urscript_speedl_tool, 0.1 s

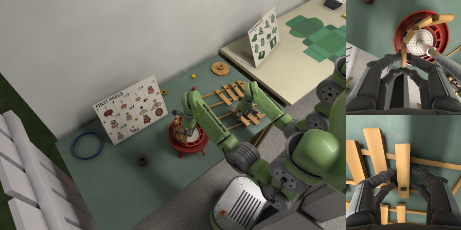R 433 1222 827, 1 100 0, -83 1 -56, 36, tips 18 -27 147, 18 26 147, -18 26 147, -18 -26 147. L 79 1029 598, 0 100 -1, 40 1 92, 6, tips 19 11 146, 18 -11 146, -18 -5 145, -18 5 145. Base. Camera 1220, 0 83 56, 100 0 0

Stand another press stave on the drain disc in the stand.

speedl(in_tool([0.006, -0.007, 0.046, 0.00, 0.00, 0.00]), a=5) # right
rq_move(181) # right
set_thumb([0.000, 0.000, 0.000]) # right
set_index([0.000, 0.000, 0.000]) # right
set_middle([0.000, 0.000, 0.000]) # right
set_ring([0.000, 0.000, 0.000]) # right
speedl(in_tool([-0.008, -0.001, 0.033, 0.00, 0.00, 0.00]), a=5) # left
rq_move(255) # left
set_thumb([0.000, 0.000, 0.000]) # left
set_index([0.000, 0.000, 0.000]) # left
set_middle([0.000, 0.000, 0.000]) # left
set_ring([0.000, 0.000, 0.000]) # left
set_base([0.000, 0.000, 0.00])
